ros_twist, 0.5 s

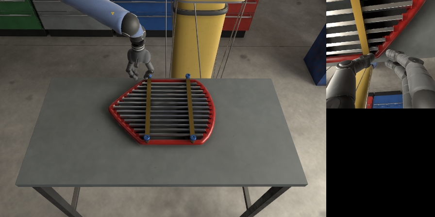R 359 -344 924, 1 0 -100, -15 -99 0, 27, tips 0 -27 177, 15 23 178, -15 23 178. Base. Camera 1266 -233 1881, -59 1 -81, 0 100 1

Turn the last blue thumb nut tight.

twist: {linear: {x: -0.045, y: 0.064, z: -0.001}, angular: {x: 0.00, y: 0.00, z: 0.00}}
gripper: {position: 0.024}
thumb: {thumb_x: 0.000, thumb_y: 0.000, thumb_z: -0.001}
index: {index_x: 0.000, index_y: 0.000, index_z: 0.000}
middle: {middle_x: 0.000, middle_y: 0.000, middle_z: 0.000}
cmd_vel: {linear: {x: 0.000, y: 0.000}, angular: {z: 0.000}}
